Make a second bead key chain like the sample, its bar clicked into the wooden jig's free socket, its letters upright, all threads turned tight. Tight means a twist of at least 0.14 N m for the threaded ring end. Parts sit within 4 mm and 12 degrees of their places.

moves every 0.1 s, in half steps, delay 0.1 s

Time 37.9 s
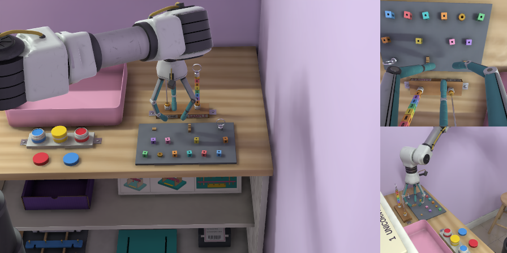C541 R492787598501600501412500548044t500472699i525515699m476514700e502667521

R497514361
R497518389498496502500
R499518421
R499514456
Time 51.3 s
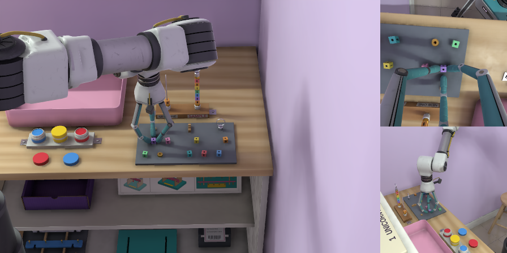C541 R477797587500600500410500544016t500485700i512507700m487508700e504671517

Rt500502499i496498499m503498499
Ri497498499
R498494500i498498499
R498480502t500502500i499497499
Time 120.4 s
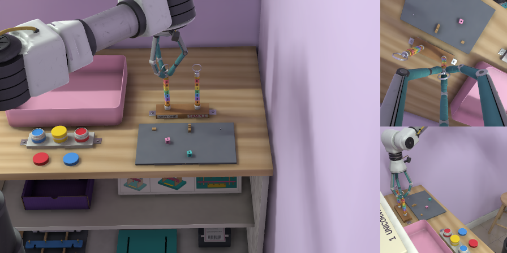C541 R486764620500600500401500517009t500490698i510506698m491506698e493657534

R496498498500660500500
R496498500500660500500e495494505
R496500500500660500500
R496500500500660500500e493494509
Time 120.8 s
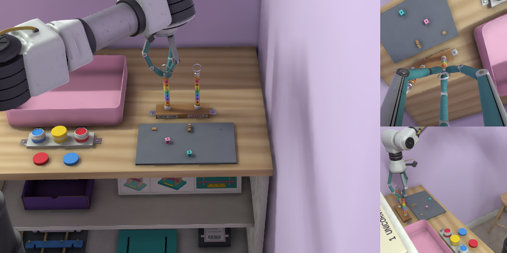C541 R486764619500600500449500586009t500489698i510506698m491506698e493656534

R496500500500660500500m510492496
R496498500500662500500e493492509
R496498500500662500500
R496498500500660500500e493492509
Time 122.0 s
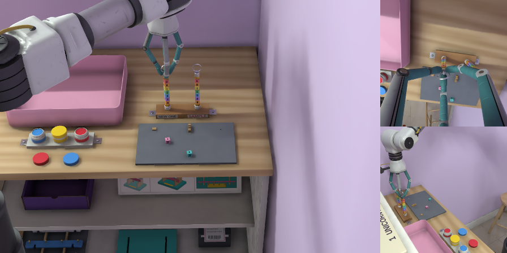C541 R486764619499600500589500455009t500489698i510506698m491506698e491651536

R496500500500560498500
hold
hold
R498498500
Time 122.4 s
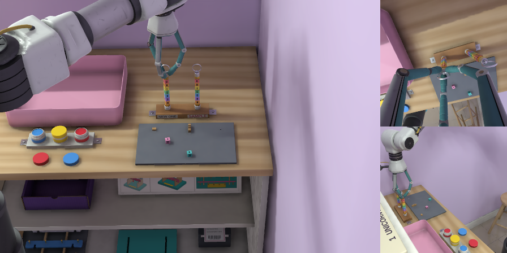C541 R486764619500600500569500428009t500489698i510506698m491506698e490649537

R498498500500500500500
hold
R498500500500496500500t500504499i493497498m505496498
R498500500500490500500t500501500i500500501m501500500
R498500500500470500500t500499500i501500500m499500500
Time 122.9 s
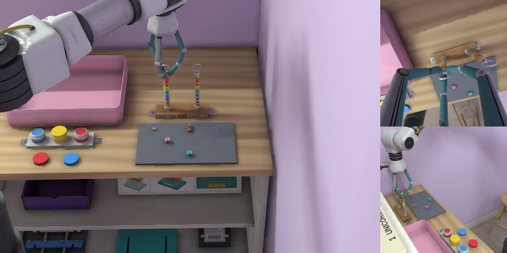C541 R486764620500600500569500428010t500489699i510506698m491506698e490649537

R498500500500440500500t500498500i501501500m499501500
R498498500500406500500i501501499m499500500e502514498
R498498500500378500500
R496496500500362500500
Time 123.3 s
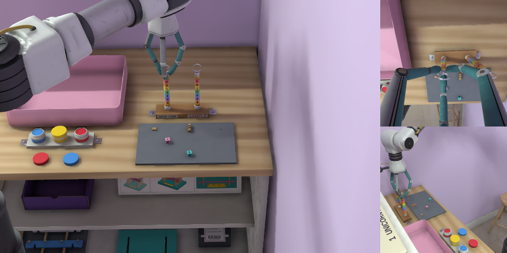C541 R486764620500600500589500454014t500487699i512507698m489507699e491651537

R496498498500354500500e505518495
R498498500500352500500
R498498500500350500500i499500500e500510498
R498498500500350500500
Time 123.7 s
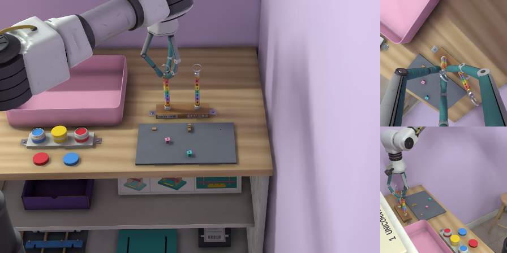C541 R486764620500600500595500530014t500487699i512507698m489507699e492653536

R496498498500350500500
R496498498500350500500e502514496
R496498500500348500500
R498496500500348500500m499501500e500510498
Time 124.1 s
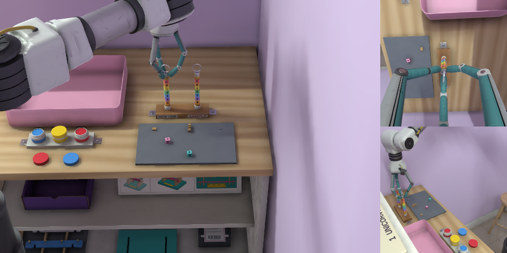C541 R486764619500600500544500590014t500487699i511507698m489507699e492655535

R496498500500348500500
R498498500500350500500t500499500i501500500e500510498
R496498500500350500500i501500501
R498498500500350500500t500498500i502500501m499500500e500510496
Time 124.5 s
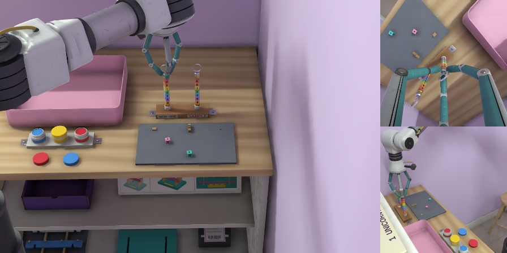C541 R486764620500600500465500593015t500486699i512507698m488507699e493656534

R496498500500350500500i502501501
R498496500500350500500t500498501m499501501e500506496
R498496500500350500500m499501501
R498496500500348500500e498504502
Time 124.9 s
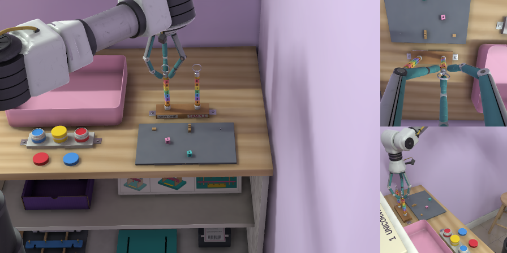C541 R486764620500600500408500539019t500484699i514508699m487508699e493657534

R496498500500348500500
R496498498500350500500
R496498498500350500500e500508498
R498498498502350500500
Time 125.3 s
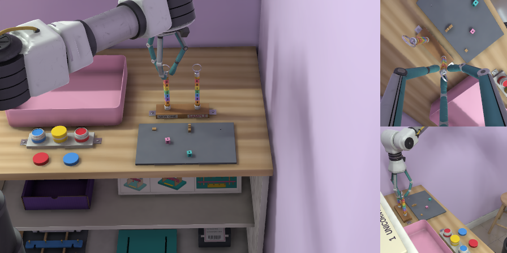C541 R486764620500600500409500459020t500483700i514508699m486508700e493658534

R498498500502350500500e500504502
R498498500502358500500
R496498500500376500500
R496496500500408500500
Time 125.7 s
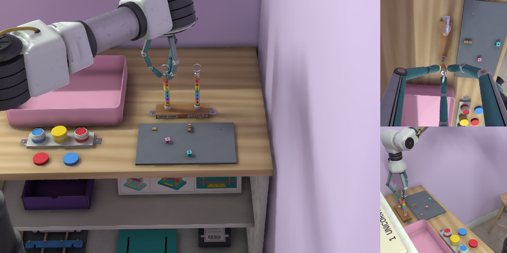C541 R486764620500600500465500406020t500483700i514508699m486508700e494659533

R496498500500444500500
hold
hold
hold
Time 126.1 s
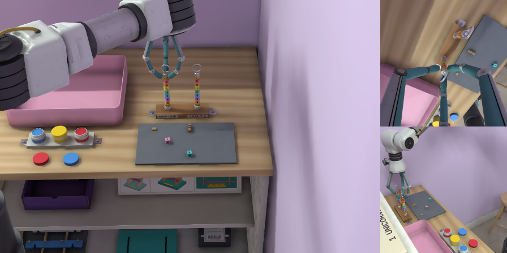C541 R486764620499600500496500400020t500483700i514508699m486508700e494660533

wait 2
R498496500500504498500t500506500i496498500m505497500
R498496500500508498500
R498496500500516500500t500506500i496498500m505497500
R496498498500530500500t500502499i498499499m503498498e498496504
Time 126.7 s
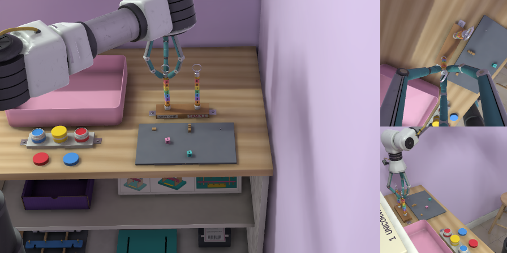C541 R486764620500600500495500400013t500488700i511507699m489507700e494659533

R496498498500556500500t500506497i493496497m508495496
R496498500500586500500t500508497i490494496m510493495
R498498500500616500500t500508497e498500502
R498498500500638500500t500507498i491497497m508493497
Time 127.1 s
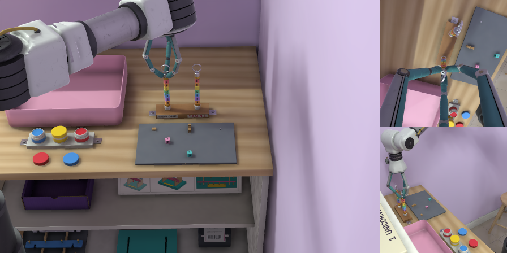C541 R486764620500600500471500404010t500489699i511505699m491507699e494659533

R498496498500652500500i490498497e497494506
R496496498500658500500
R496496500500660500500
R496498500498660500500e493498505
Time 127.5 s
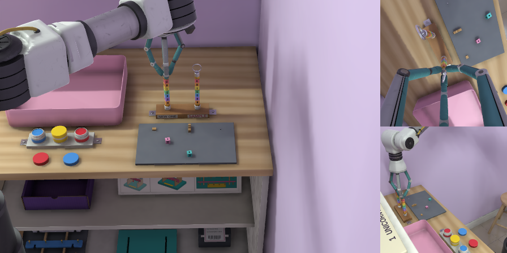C541 R486764620500600500418500443010t500490699i511505699m491507699e494658533

R496498500498662500500
R496498500498662500500e491492509
R496498500500662500500
R496496500500660500500
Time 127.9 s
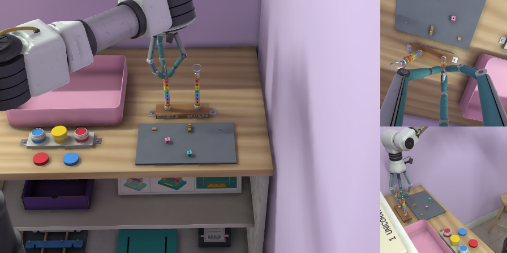C541 R486764620500600500407500536010t500489699i511505699m491506699e493657534

R496496500500660500500i489499497m507492497e495492505
R496496500500662500500
R498496500500662500500
R496498500500662500500e495492505
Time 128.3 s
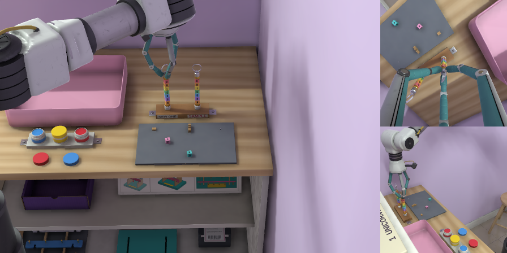C541 R486764620500600500467500594010t500489699i510506699m490505699e493656534

R498498500500662500500
R498496500500662500500i491497497m509494496
R498496500500662500500e495494507
R498496500500660500500
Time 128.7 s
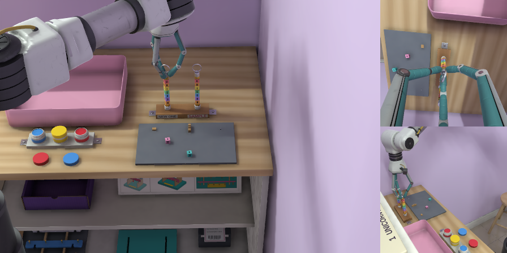C541 R486764619500600500551500586010t500489699i509506699m490505700e493654535

R498498500500660500500e493490509
R498498500498660500500
R498498500498662500500e489488511
R498496500500658500500
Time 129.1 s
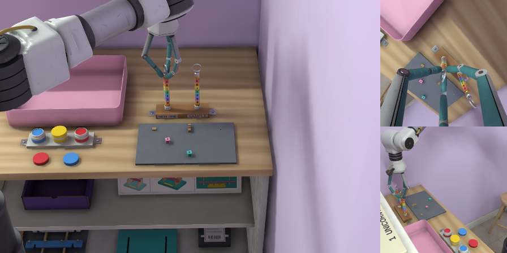C541 R486764620500600500599500516010t500489699i510506699m490506699e492653536

R498496500500642498500
R496498498500618498500
R496498498500580500500
R498498500500544500500
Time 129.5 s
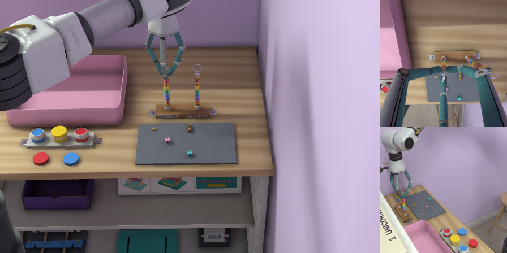C541 R486764620500600500581500441010t500489699i509506699m490506699e491651537

hold
hold
hold
hold
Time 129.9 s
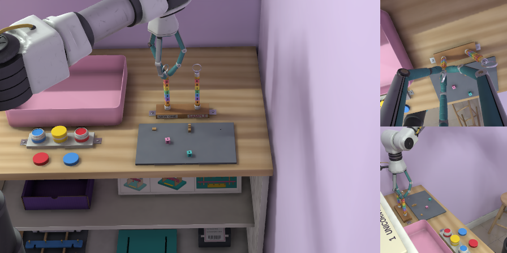C541 R486764620500600500568500427010t500489699i509506699m490506699e491651537

R496496498500494500500t500505498i494498497m507496497e498498502
R496496498500484500500t500502499i498499499m502499499e498498502
R496496500500454500500t500499500i501500500m499500500
R496498500500422500500t500499500i501501500m499500500
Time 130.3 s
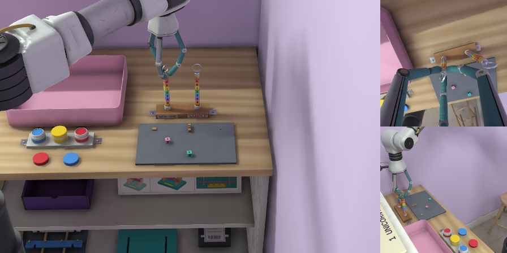C541 R486764620499600500572500430011t500489699i510506699m489506699e491650537

R498498500500390500500t500498500i502501500m498501500e500514500
R498498498500370500500t500498500i502501500m498501500
R498496500500358498500t500497500i502501500m498502500
R496498500500352500500e503516494
